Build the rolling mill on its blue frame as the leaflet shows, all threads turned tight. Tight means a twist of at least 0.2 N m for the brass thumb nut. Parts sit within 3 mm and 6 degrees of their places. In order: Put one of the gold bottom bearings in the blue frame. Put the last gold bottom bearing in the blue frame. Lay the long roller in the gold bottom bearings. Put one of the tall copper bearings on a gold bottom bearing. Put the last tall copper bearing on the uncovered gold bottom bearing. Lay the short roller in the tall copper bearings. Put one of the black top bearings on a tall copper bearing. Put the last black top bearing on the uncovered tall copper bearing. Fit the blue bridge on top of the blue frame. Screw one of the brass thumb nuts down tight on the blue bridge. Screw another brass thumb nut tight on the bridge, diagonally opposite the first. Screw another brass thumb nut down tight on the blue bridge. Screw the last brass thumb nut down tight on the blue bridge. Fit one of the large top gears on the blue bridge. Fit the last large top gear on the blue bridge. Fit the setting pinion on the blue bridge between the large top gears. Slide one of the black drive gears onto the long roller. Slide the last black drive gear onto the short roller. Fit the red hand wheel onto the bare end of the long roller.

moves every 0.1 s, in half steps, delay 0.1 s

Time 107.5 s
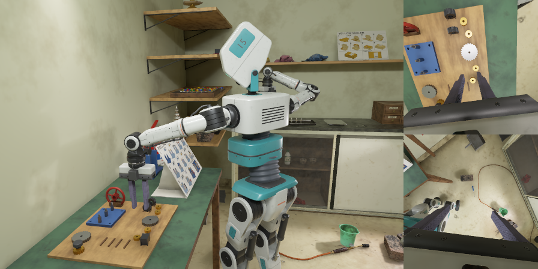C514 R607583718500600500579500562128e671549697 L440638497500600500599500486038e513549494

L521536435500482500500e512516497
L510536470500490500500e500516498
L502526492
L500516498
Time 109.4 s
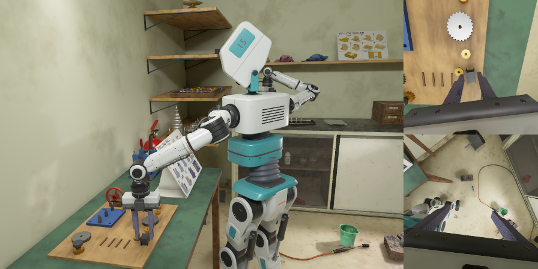C514 R607583718500600500579500562128e671549697 L444657485500600500600500498041e511557493

hold
hold
hold
hold
hold
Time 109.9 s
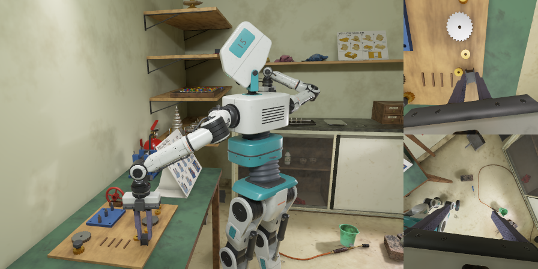C514 R607583718500600500579500562128e671549697 L444657485500600500600500498027e512557493

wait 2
L500480500
L498458504500502500500
L490452530500510500500e508484500
L481456563500520500500
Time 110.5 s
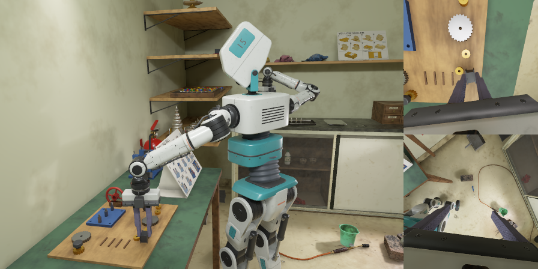C514 R607583718500600500579500562128e671549697 L444651486500600499600500497027e513554493

L473460587500526500500
L469460602502530500500
L466460606502532500500e462488508
L466460608502534500500e460496508
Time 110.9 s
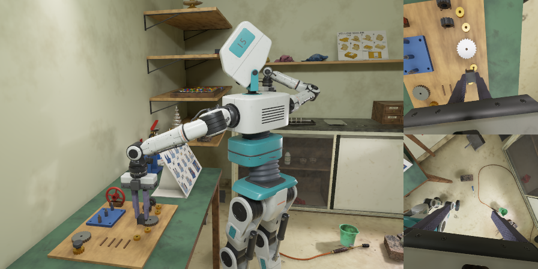C514 R607583718500600500579500562128e671549697 L439643503500600499598500479027e509550494

L466460608502534500500e449500511
L466460606500532500500e443498515
L468460606500532500500e437506519
L468460606502532500500
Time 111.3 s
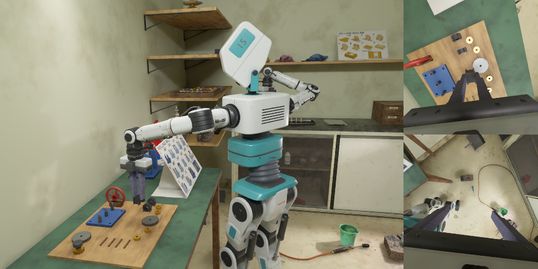C514 R607583718500600500579500562128e671549697 L431634527500600499589500455027e498549497

L466460606502532500500
L466460606502534500500
L468462608502534500500
L470464611502532500500
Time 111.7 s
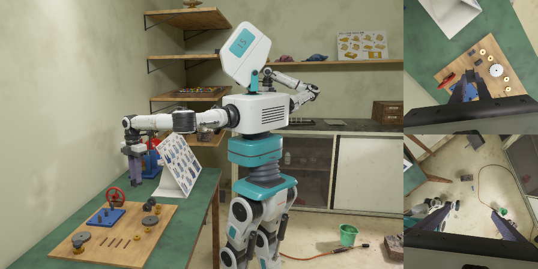C514 R607583718500600500579500562128e671549697 L423624554500600500572500431027e478552506

L472468611500532502500
L474470611500532502500
L476474613500532500500
L478478615502532500500
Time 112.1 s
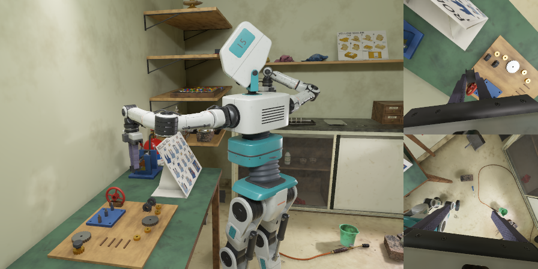C514 R607583718500600500579500562128e671549697 L417617578500600500553500415027e460558521

L482484617502534502500
L486488617500534502500e443524595
L488492618500532500500e453516602
L490494618500532500500
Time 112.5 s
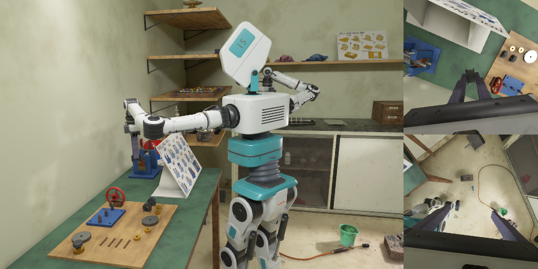C514 R607583718500600500579500562128e671549697 L413614604500600500530500405027e447564543

L492498618500532502500
L492498618502532502500
L492496620502534500500
L492496618500534500500
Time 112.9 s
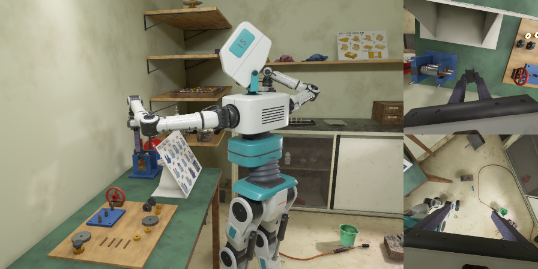C514 R607583718500600500579500562128e671549697 L412613627500600500509500400027e443565562

L490496612500530502500
L491500598502526502500
L495512564502518502500
L496522530502508502500
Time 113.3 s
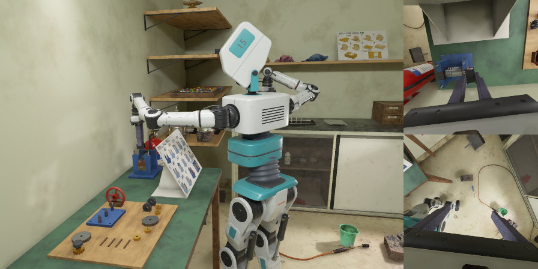C514 R607583719500600500579500562128e671549697 L410613651501600499485500401027e444563588

L498520508
L498512500
L498506498
L500502500
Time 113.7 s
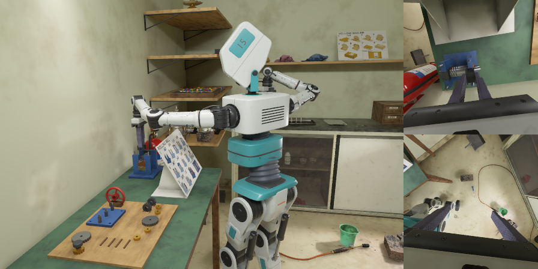C514 R607583718500600500579500562128e671549697 L409617655500600500482500402027e445564591

hold
hold
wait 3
L496512498
L494526498
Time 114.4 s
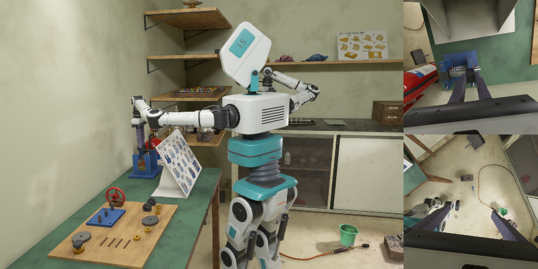C514 R607583718500600500579500562128e671549697 L409618655500600500482500402027e445565591

L494532498
L498528500
L500520500
L500516500
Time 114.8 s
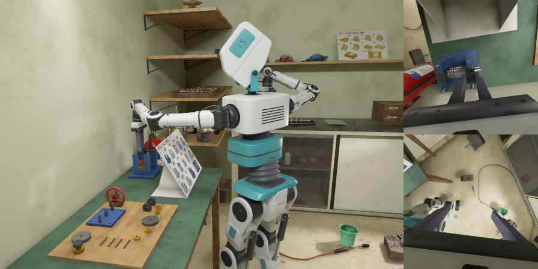C514 R607583718500600500579500562128e671549697 L408624655500600500482500402027e445567590

L500516500
L500520500
L500524500
L500526500
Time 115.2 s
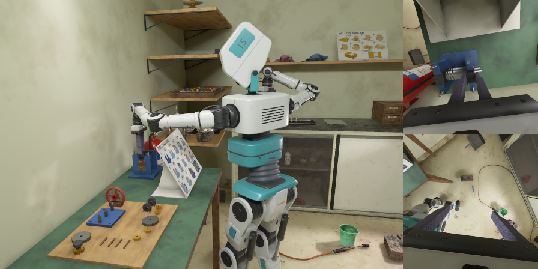C514 R607583718500600500579500562128e671549697 L408629655500600500482500402027e445570590

L500522500
L500514500
L500506500
hold
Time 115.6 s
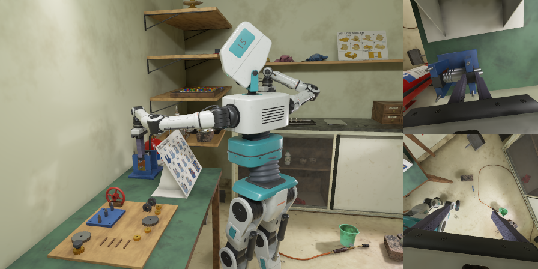C514 R607583718500600500579500562128e671549697 L408632655500600500482500402027e445571590

hold
L500500500500500500500
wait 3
L500500500500500500510
L500500500500500500508
hold
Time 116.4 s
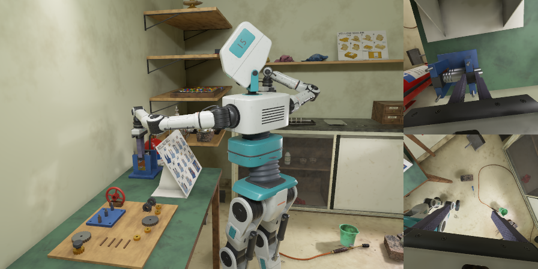C514 R607583718500600500579500562128e671549697 L408632655499600500482500402027e445571590

hold
hold
L500484500
L500466498
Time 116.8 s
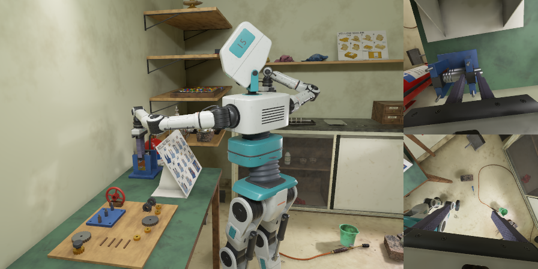C514 R607583718500600500579500562128e671549697 L408632655500600500482500402035e445571590

L497460480500492500500
L492466454500482500500
L490482419500472500500
L488496391500462498500
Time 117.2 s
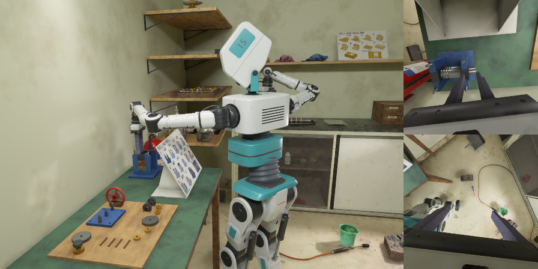C514 R607583719500600500579500562128e671549697 L407624645499600500494500400035e443568580

L486504379500458498500
L484504379500458500500
L486504379498458500500
L486504379498456498500
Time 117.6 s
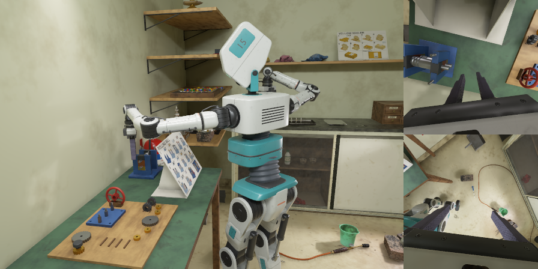C514 R607583718500600500579500562128e671549697 L404625622499600500523500403035e443569561

L484506379500456498500
L484504379500458498497
L486504379500458500500
L486504381500456500500
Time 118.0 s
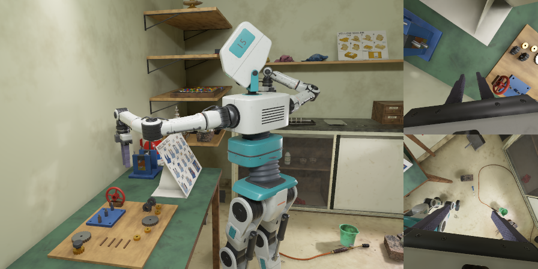C514 R607583718500600500579500562128e671549697 L401626591499600500557501418032e451564535

L484504379498456498500
L484504379498458498500
L484504379500458500500
L486504379500456500500
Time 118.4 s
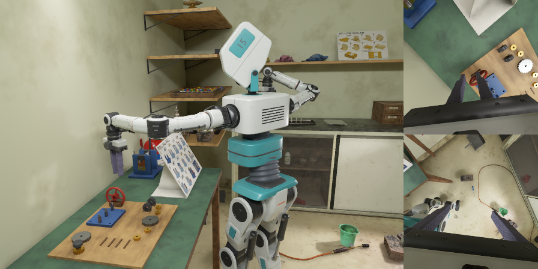C514 R607583718500600500579500562128e671549697 L398627568500600500578500438032e457560525

L486504379498456500500
L484506381498458500500
L486512395500462500500
L490520415500466502500e513500485
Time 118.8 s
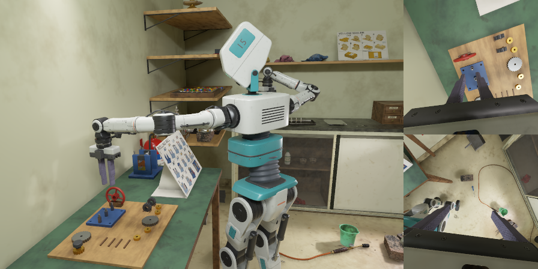C514 R607583718500600500579500562128e671549697 L394629539501600500595499470032e465555516

L493542446498480502500
L495564472
L499566488
L500550498500500500500
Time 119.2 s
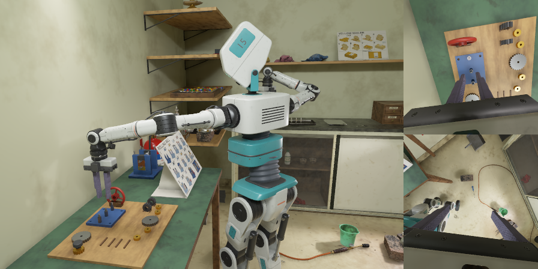C514 R607583718500600500579500562128e671549697 L393640531500600500598500479032e465556516

L502532500
L500518502
hold
L500502500
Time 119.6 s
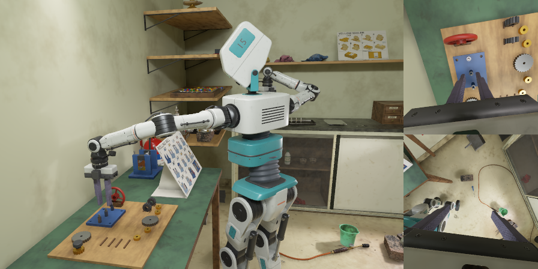C514 R607583718500600500579500562128e671549697 L393645531500600500598500479032e464557517

hold
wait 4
L500512498500498500500
L502528498
L502542498
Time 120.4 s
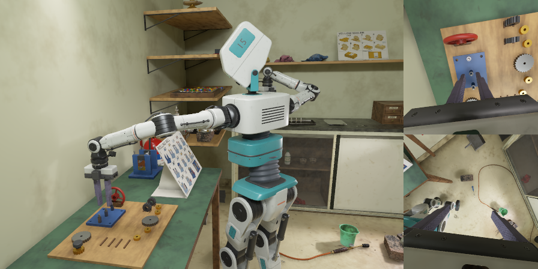C514 R607583718500600500579500562128e671549697 L393647530500600500598500480032e463557517

L500550500
L500542500
L500528500
L500514500
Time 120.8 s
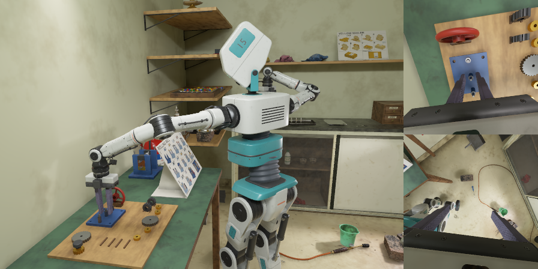C514 R607583718500600500579500562128e671549697 L393656530500600500598500480032e461559519

hold
hold
L500498498500500500468
hold
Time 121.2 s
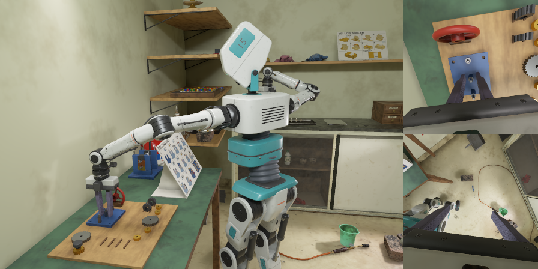C514 R607583718500600500579500562128e671549697 L393658530500600500598500480032e461559520

L500500500
hold
hold
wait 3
L500480500
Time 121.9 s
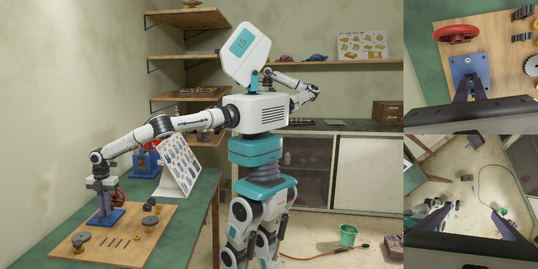C514 R607583718500600500579500562128e671549697 L393658530500600500598500480014e461559520

L500454502
L498416502
L500386506
L501388516
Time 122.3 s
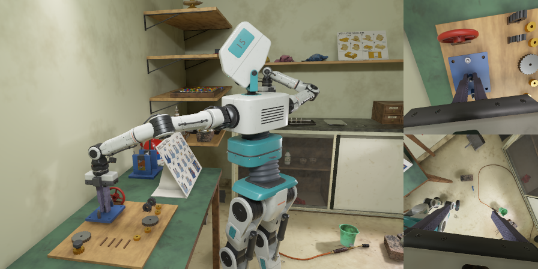C514 R607583718500600500579500562128e671549697 L393647530501600499598499480014e464556516

L502410536
L503432564
L504446584
L507454597
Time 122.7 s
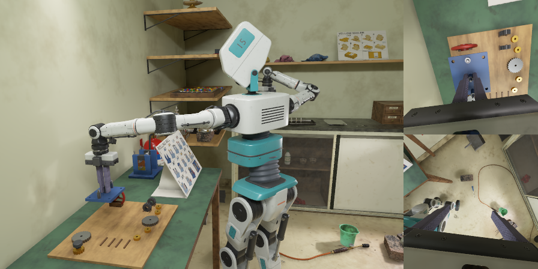C514 R607583718500600500579500562128e671549697 L394630540500600499598499480014e464555517

L507458598
L507460598
L507460600502498502500
L509462601
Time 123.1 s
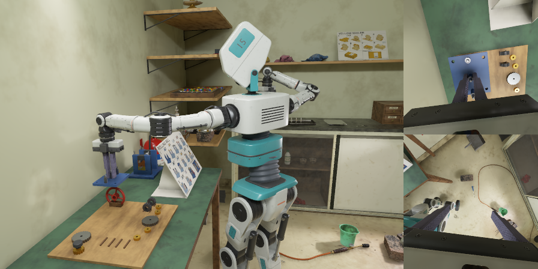C514 R607583718500600500579500562128e671549697 L395623562500600499598499480014e458559523

L511464601
L513470601
L515472603
L517476601e469512560
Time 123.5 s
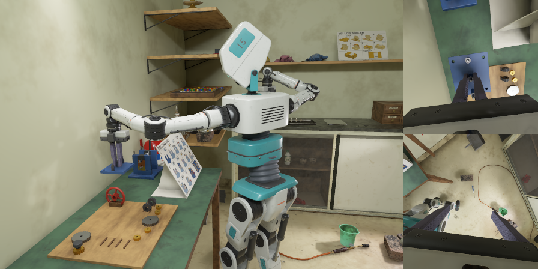C514 R607583718500600500579500562128e671549697 L397618584500600499598500481014e450564535

L517478601e473508565
L517480601e474508571
L519484603e478506573
L519484601e482504575
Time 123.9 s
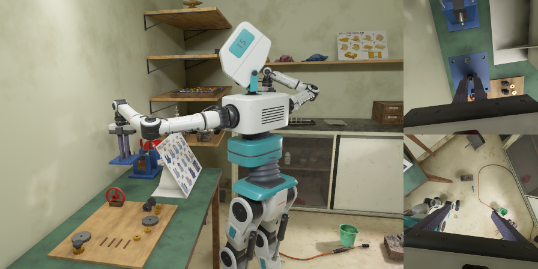C514 R607583718500600500579500562128e671549697 L400615606500600500598500481014e445566551

L519486601e484500583
L519486601
L519484601
L519484601500498500500
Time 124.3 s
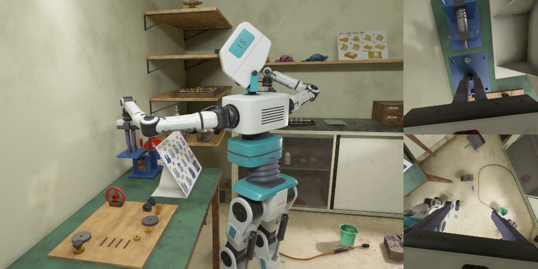C514 R607583718500600500579500562128e671549697 L404615629500600500598500481014e442566570

L519484601
L519486601
L519486599
L519484597
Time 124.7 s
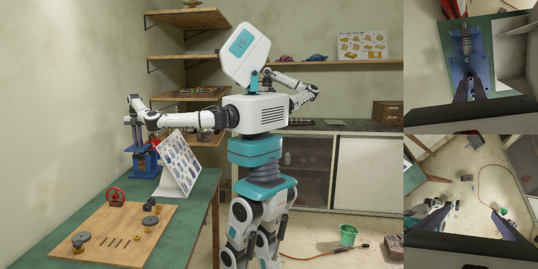C514 R607583719500600500579500562128e671549697 L408614651501600499598499482014e445564592

L515486589
L511498561
L507510528
L502512506
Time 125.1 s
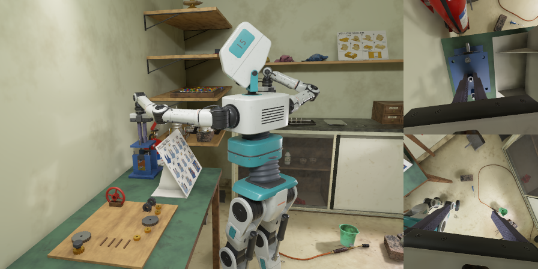C514 R607583719500600500579500562128e671549697 L411615668500600499598500482014e451562607

L500504498
hold
hold
hold
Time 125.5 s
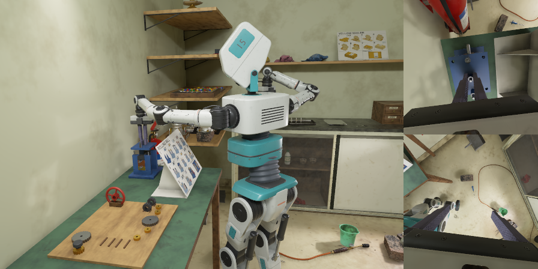C514 R607583719500600500579500562128e671549697 L410617668500600499598500482014e451563607

L502490498
hold
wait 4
L504486498
hold
